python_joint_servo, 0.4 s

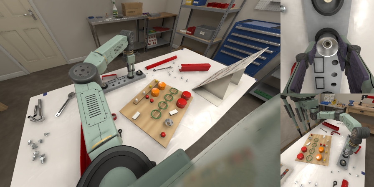R joints -6 102 90 61 79 97 31, 808 -270 73, -1 1 -100, -100 -5 1, 41. Torso joints 577. Base. Head -29 48. Camera 225 -38 505, 59 -32 -74, -48 -88 0
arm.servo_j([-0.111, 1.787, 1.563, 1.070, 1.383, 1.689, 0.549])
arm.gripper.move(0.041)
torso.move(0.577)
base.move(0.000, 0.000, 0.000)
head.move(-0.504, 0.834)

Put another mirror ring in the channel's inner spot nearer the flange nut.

arm.servo_j([-0.114, 1.779, 1.566, 1.078, 1.387, 1.681, 0.546])
arm.gripper.move(0.032)
head.move(-0.502, 0.833)
